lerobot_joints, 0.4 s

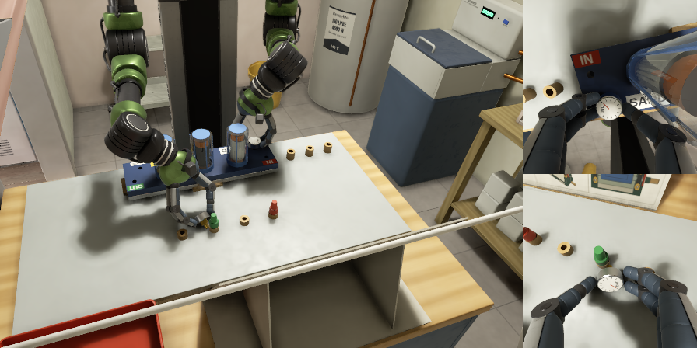R joints 2 8 83 52 -86 44, 600 -110 37, 53 29 -80, 48 -88 0, 38, tips 0 -28 146, 12 27 146, -12 27 146. L joints -15 -7 113 40 -100 102, 395 69 72, 1 1 -100, -21 -98 -2, 28, tips 0 24 145, 12 -22 147, -12 -22 146. Torso joints 734. Base. Camera 1239 -172 722, -72 23 -66, 26 96 5
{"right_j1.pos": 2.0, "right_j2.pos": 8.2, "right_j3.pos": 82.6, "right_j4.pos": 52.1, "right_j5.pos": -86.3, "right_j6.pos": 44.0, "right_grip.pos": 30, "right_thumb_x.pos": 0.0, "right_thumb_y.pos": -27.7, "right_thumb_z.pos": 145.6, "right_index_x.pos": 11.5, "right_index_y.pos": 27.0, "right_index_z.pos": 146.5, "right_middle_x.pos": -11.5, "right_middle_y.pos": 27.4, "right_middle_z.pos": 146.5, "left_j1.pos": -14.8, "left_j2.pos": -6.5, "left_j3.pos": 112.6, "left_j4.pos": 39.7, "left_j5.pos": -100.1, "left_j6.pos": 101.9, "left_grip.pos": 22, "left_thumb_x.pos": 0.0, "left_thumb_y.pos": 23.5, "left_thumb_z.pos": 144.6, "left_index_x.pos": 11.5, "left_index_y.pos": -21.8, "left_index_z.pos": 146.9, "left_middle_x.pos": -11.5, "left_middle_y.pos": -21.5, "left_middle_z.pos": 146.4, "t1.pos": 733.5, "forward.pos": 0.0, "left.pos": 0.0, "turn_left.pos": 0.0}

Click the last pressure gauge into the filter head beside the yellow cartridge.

{"right_j1.pos": 2.0, "right_j2.pos": 8.2, "right_j3.pos": 82.4, "right_j4.pos": 52.1, "right_j5.pos": -86.2, "right_j6.pos": 43.9, "right_grip.pos": 13, "right_thumb_x.pos": 0.0, "right_thumb_y.pos": -23.1, "right_thumb_z.pos": 145.6, "right_index_x.pos": 11.5, "right_index_y.pos": 19.7, "right_index_z.pos": 146.5, "right_middle_x.pos": -11.5, "right_middle_y.pos": 19.8, "right_middle_z.pos": 146.5, "left_j1.pos": -14.7, "left_j2.pos": -6.3, "left_j3.pos": 113.6, "left_j4.pos": 39.9, "left_j5.pos": -101.0, "left_j6.pos": 102.7, "left_grip.pos": 30, "left_thumb_x.pos": 0.0, "left_thumb_y.pos": 29.1, "left_thumb_z.pos": 144.7, "left_index_x.pos": 11.5, "left_index_y.pos": -27.3, "left_index_z.pos": 147.0, "left_middle_x.pos": -11.5, "left_middle_y.pos": -27.0, "left_middle_z.pos": 146.5, "t1.pos": 733.7, "forward.pos": 0.0, "left.pos": 0.0, "turn_left.pos": 0.0}
